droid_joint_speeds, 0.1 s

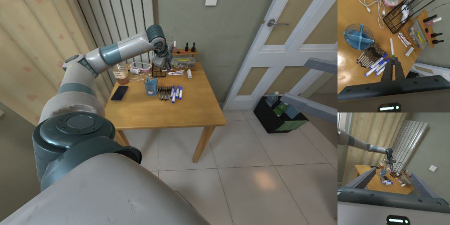R joints 49 24 -16 119 -80 68 -34, 539 -13 390, 7 100 -7, 95 -4 30, 128. L joints 59 73 -47 114 -122 86 135, 631 525 185, 54 20 -82, 81 13 57, 9. Torso joints 597. Camera 112 55 570, 48 45 -75, 68 -74 0

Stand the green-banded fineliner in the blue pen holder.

[0.00, 0.00, 0.00, 0.00, 0.00, 0.00, 0.00, 0.00, -0.18, 0.48, 0.21, -0.02, 0.55, -0.46, 0.33, 1.00, 0.000]
